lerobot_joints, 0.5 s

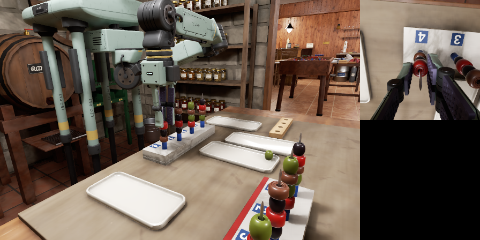R joints -28 108 76 114 68 95 87, 581 -229 125, 0 0 -100, -7 100 0, 20. Torso joints 607. Base. Camera 942 -661 291, -55 78 -29, 82 57 -3
{"j1.pos": -28.0, "j2.pos": 108.4, "j3.pos": 76.0, "j4.pos": 113.7, "j5.pos": 67.6, "j6.pos": 94.6, "j7.pos": 87.0, "grip.pos": 17, "t1.pos": 606.8, "forward.pos": 0.0, "left.pos": 0.0, "turn_left.pos": 0.0}

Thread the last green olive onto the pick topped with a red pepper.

{"j1.pos": -28.0, "j2.pos": 108.7, "j3.pos": 75.6, "j4.pos": 113.4, "j5.pos": 67.2, "j6.pos": 94.9, "j7.pos": 87.1, "grip.pos": 27, "t1.pos": 606.9, "forward.pos": 0.0, "left.pos": 0.0, "turn_left.pos": 0.0}
